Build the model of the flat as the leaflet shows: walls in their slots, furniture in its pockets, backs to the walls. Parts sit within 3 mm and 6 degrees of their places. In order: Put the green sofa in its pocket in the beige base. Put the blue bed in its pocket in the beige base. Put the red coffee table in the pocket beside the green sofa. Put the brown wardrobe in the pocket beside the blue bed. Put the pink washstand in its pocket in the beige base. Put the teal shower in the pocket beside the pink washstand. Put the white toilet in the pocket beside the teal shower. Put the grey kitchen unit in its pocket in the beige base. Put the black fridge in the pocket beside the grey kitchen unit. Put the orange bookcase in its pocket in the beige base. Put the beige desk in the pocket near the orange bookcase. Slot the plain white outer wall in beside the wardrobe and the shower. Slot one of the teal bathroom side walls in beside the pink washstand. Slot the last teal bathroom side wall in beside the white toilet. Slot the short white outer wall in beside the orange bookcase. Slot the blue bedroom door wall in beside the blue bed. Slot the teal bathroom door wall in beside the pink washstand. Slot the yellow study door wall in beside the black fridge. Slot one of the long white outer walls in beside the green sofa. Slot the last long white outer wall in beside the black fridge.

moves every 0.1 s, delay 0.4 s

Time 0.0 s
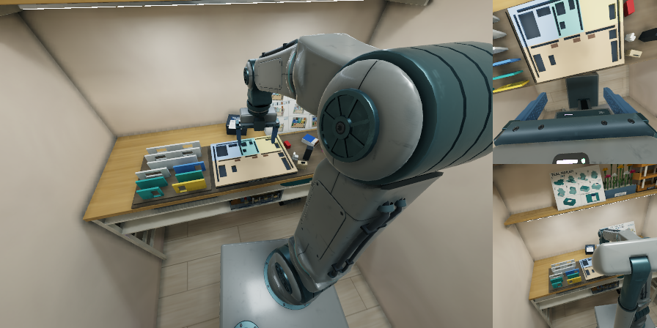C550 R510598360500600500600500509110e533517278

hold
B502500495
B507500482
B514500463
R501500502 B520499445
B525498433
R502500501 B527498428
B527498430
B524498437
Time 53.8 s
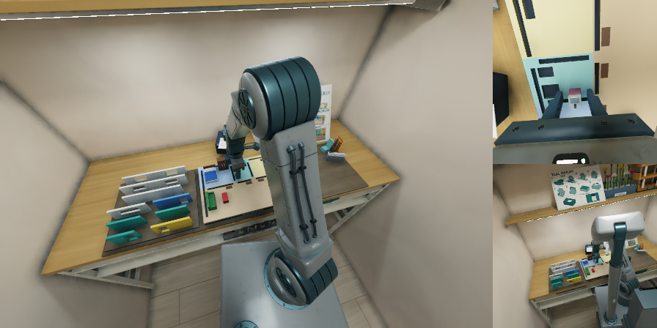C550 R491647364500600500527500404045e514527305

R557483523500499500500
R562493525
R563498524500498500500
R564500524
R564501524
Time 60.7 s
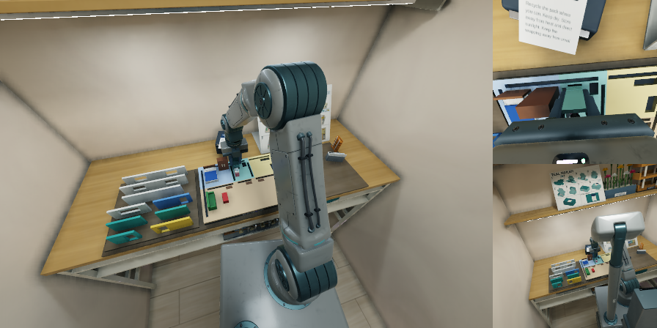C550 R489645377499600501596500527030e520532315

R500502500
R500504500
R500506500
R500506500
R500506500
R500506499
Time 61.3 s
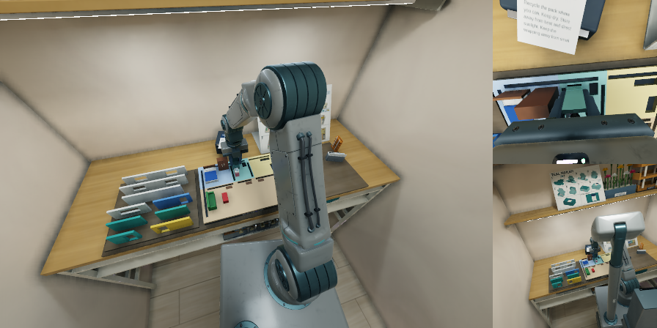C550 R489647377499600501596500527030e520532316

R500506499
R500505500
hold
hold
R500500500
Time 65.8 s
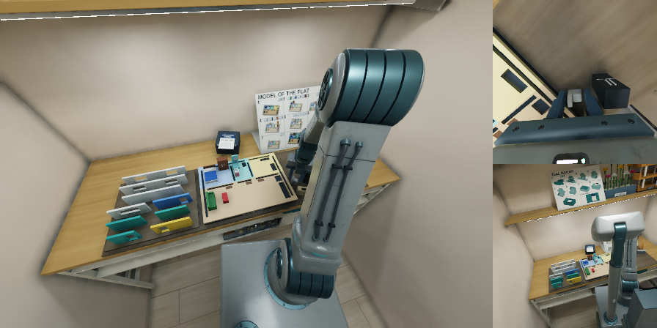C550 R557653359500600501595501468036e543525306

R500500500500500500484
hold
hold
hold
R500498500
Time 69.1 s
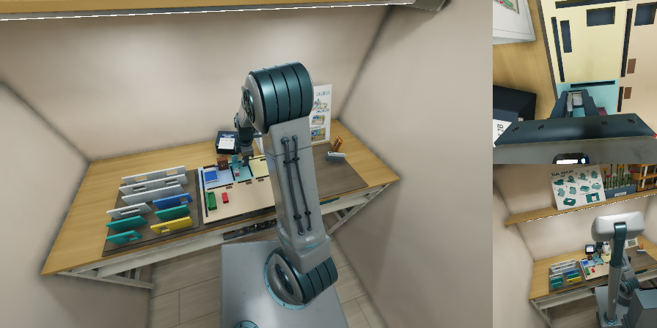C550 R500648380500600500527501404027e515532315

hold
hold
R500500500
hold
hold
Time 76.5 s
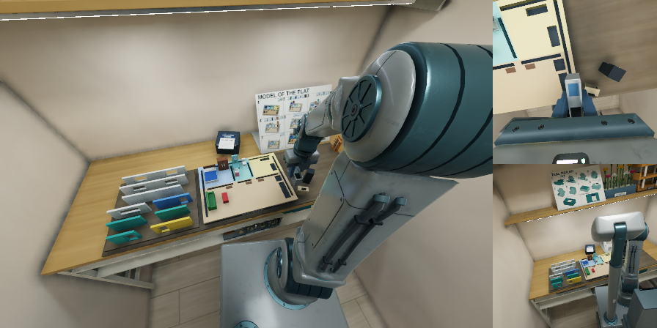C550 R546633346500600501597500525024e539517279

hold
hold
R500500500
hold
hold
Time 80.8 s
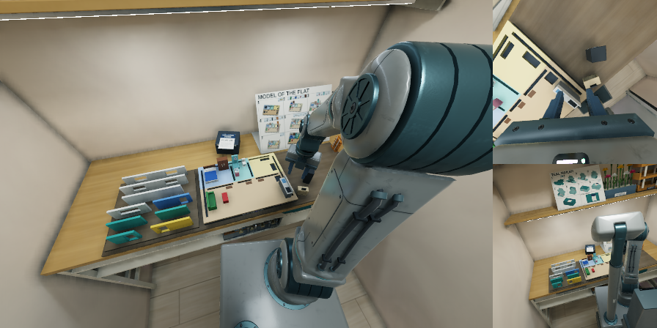C550 R554630350500600501583500445044e540517281

R518501509500543500500
R517502509500543500500
R518504509500543500500
R519506510500541500500
R517508509500529499500
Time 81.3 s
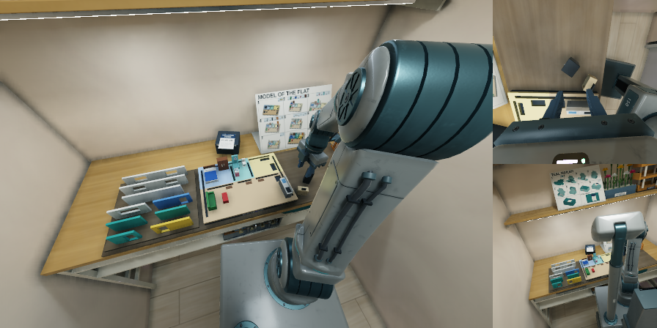C550 R564630355500600500515500401044e541519288

R512510507500515499500
R507508503
hold
hold
hold
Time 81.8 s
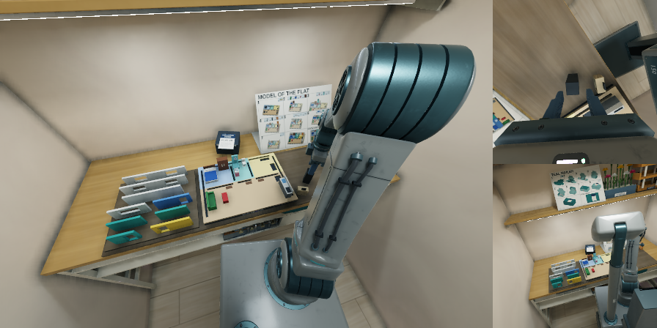C550 R571634359500600500466500406044e543521295

R500510500
R500521499
R500524499
R500518500
R500510500
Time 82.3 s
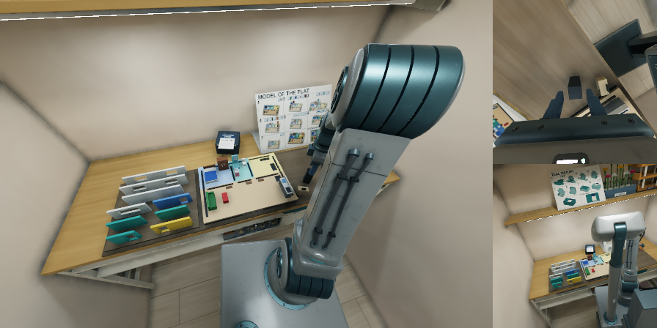C550 R572635359500600500466500406044e543521297

hold
hold
hold
R500500500500500500476
hold
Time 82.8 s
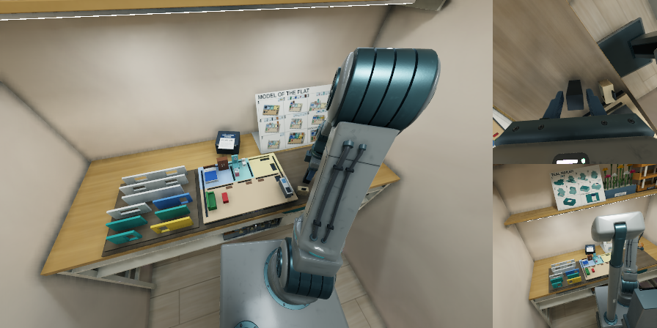C550 R572643359500600500466500406044e544523302

hold
hold
R500493500
R500482500500500500492
R497469500501498500500
R493461500500493500500
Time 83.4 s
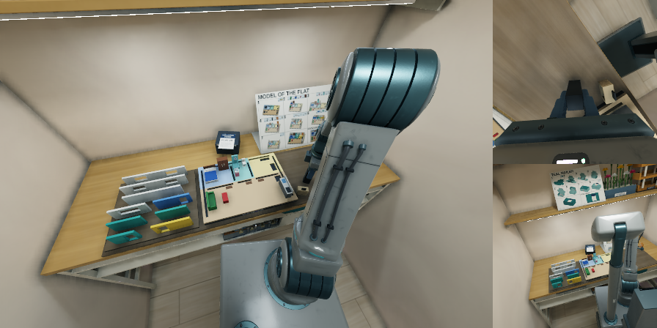C550 R572643359500600500466500406027e544523302

R489462500500483500500
R486472500499470500500
R484481501500460500500
R482486501500456500500
R481488500500456501500
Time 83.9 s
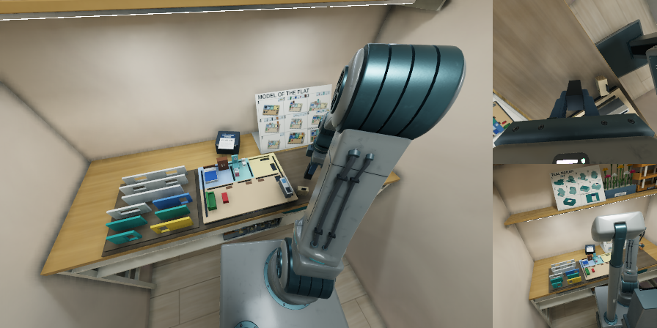C550 R570631359500600501472501404027e542520292

R480490500499456500500
R479492500500456500500
R478493501500457500500
R478494500500457500500
R478496501500456500500
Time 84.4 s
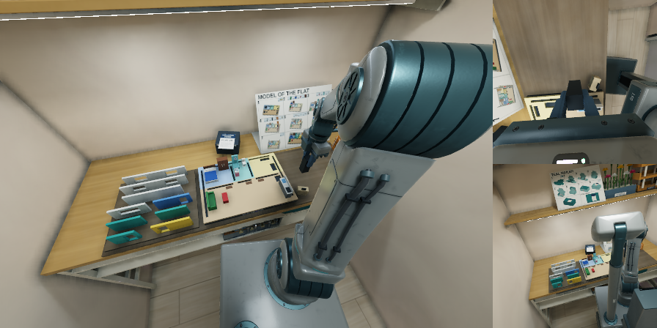C550 R561622359500600501541501409027e541518286

R478498500500456500500
R478500500500456501500
R477504500500458501500
R476511501500460500500
R480522501500470500500
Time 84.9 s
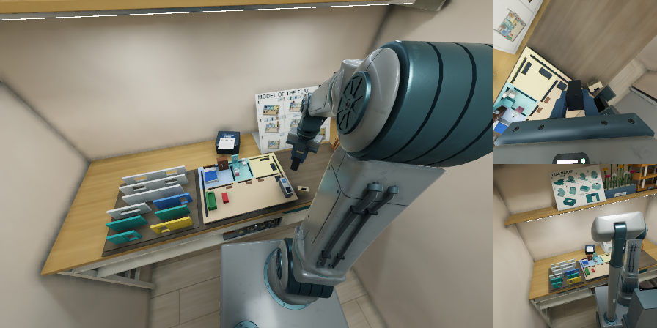C550 R550619359500600501593500463027e539518282

R487535500500484500500
R494537499
R498529500
R500516500
hold
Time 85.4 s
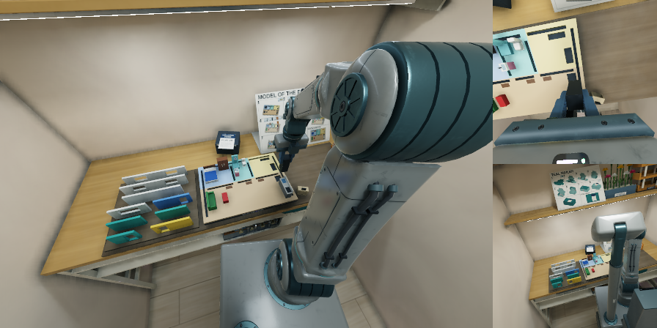C550 R540625359499600501597501525027e538518287

hold
hold
hold
hold
R499501500
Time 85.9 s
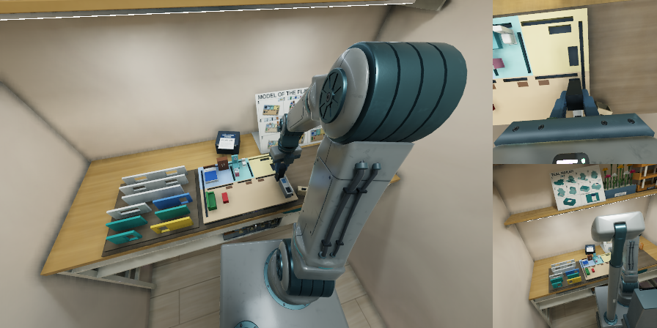C550 R539636359499600501596501527027e538520292

R499503500
R499504500
R500505500
R500506500
R500506500
R500506500
R500506500
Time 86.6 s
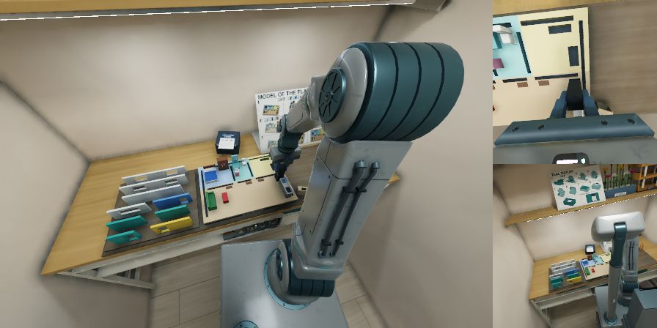C550 R538637359499600501596501527027e538520293

R500505500
R501503500
hold
hold
R500501499500500500537
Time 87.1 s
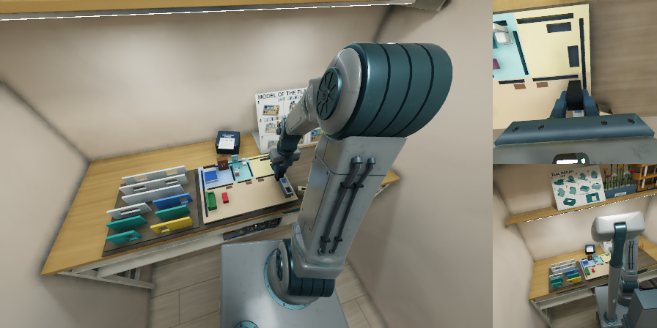C550 R538640359499600501596501527027e538521295

hold
R500501500
hold
R500497500
R500486500
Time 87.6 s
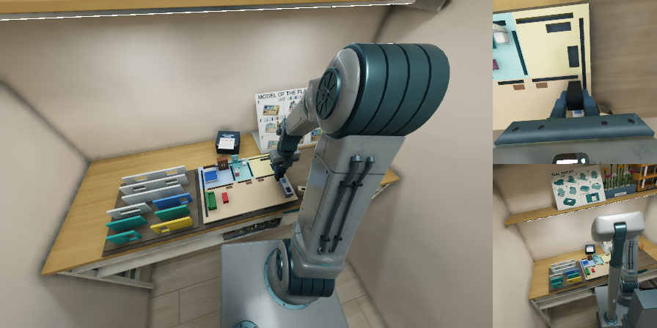C550 R538640359499600501596501526065e538521295

R504474502
R513462509500502500500
R526460517500507500500
R542471526500519500500
R553487532500530500500
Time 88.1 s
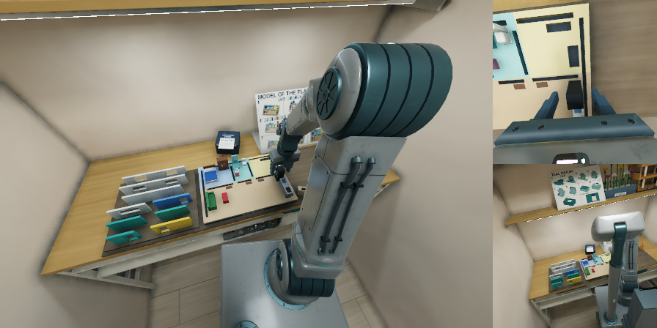C550 R538637359499600501596501527064e538520292

R558499537499537500500
R558504537499539499500
R558505536500540499500
R558506536500540499500
R558506537501540500500
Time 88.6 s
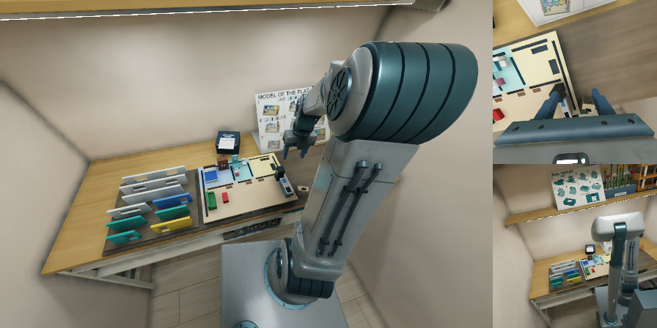C550 R556623371499600501600501497064e542522298

R557507537500540500500
R557506536500540500500
R557506536500540499500
R557507536501538499500
R553508534501533499500
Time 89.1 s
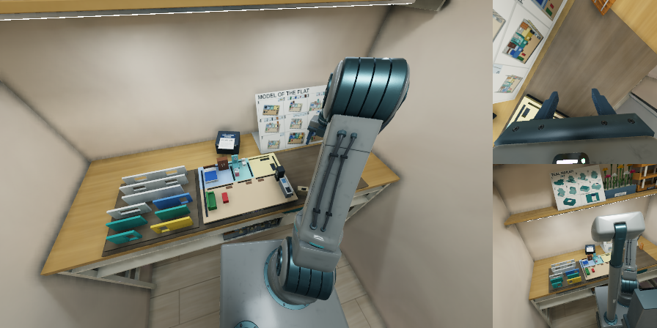C550 R588626391499600500569501428064e551534319

R545509529501523500500
R535510522501514500500
R522510514
R512509508
R504505504
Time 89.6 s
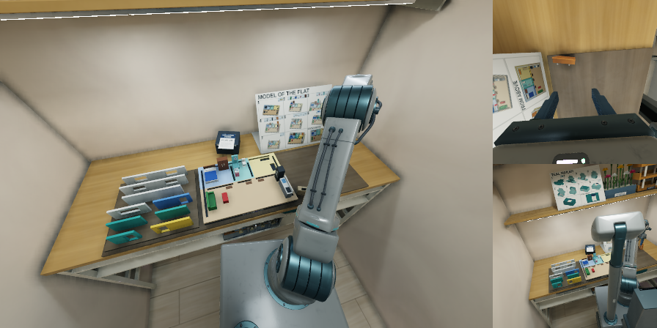C550 R615630408499600500517500401064e565555338

R502502501
hold
hold
R500507501500500499500
R500515501
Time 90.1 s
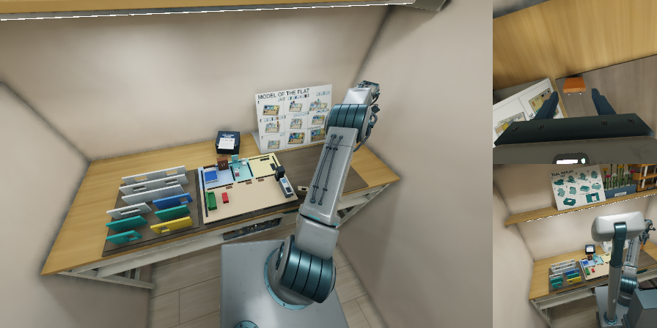C550 R622634413499600501511501401064e571564342

R500523500
R500524499
R500520499
R500513500
R500506500
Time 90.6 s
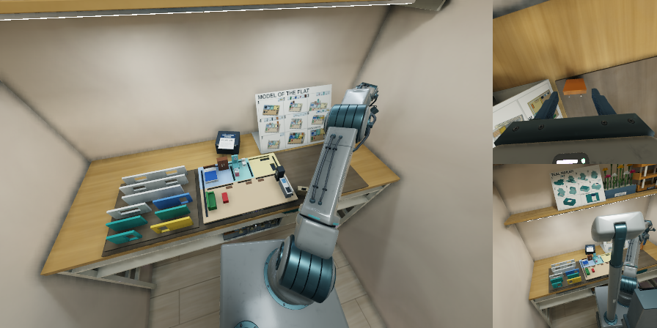C550 R622637413500600501511501401064e570565343

hold
hold
hold
R500500500500500500475
hold
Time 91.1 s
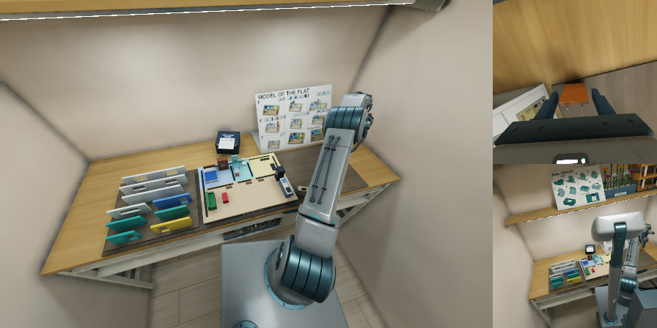C550 R622645413500600501511501401064e571566344

hold
hold
R497494500
R492485499
R477479495500495499500
R457480489500485500500
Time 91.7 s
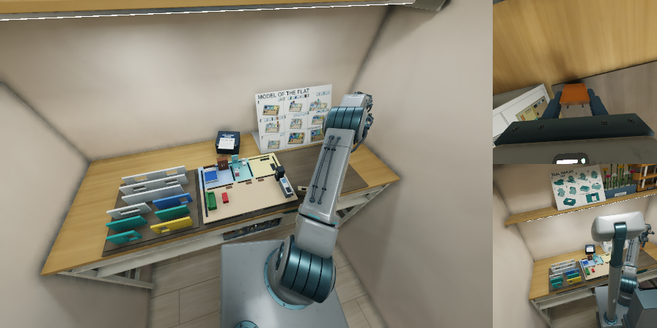C550 R622645413500600501511501401047e571566344

R439485485500474500500
R432490483500465500500
R430493483499460500500
R430495483499458500500
R430495483499457500500
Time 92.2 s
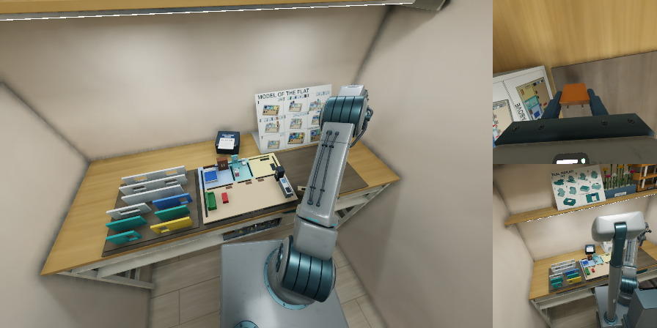C550 R607637409501600502530501405048e560553338

R430496483499457501500
R430496483499458501500
R430496483500458500500
R430496483500458500500
R430497484500459500500
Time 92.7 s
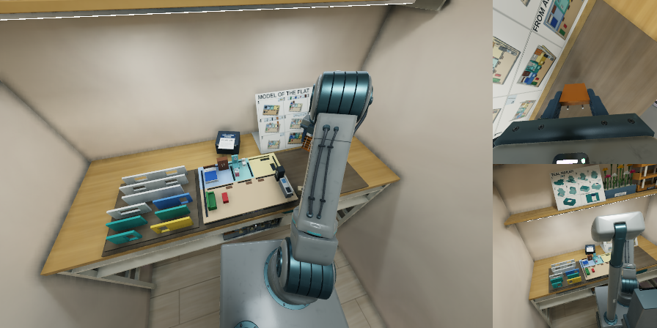C550 R571634400500600501586501449048e546537325

R436500485499466501500
R445502487499478501500
R460506491500489500500
R477510495500496500500
R490510498
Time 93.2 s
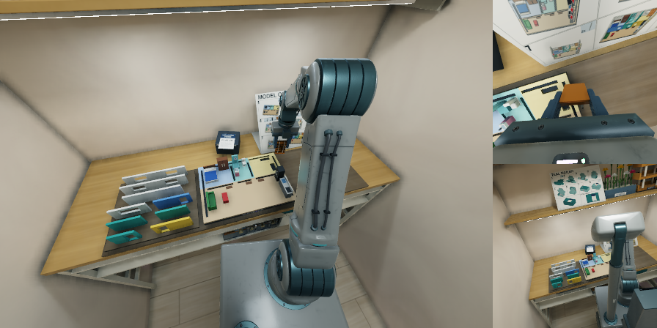C550 R534633391499600501598500521048e537530315

R497506499
hold
hold
hold
hold
